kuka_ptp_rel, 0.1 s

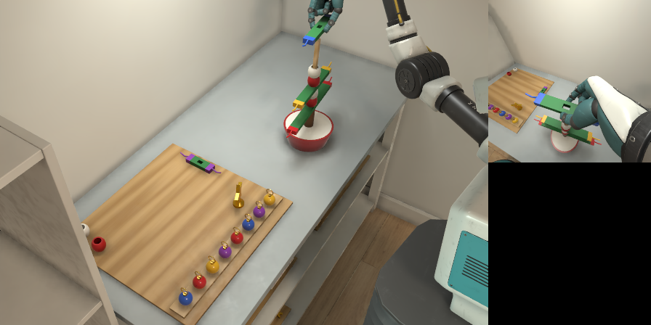R joints 93 21 53 49 -110 6, 653 -296 403, -12 52 -85, 97 24 0, 13, tips 16 26 125, 16 64 126, 7 45 62, -10 43 55, -22 42 51. Torso joints 247. Base. Camera -13 717 1074, 48 -52 -70, -74 -68 0

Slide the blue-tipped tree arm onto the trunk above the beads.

PTP_REL {A1 -0.98, A2 0.27, A3 0.75, A4 0.42, A5 0.21, A6 -0.03}
GRIP(0.5)
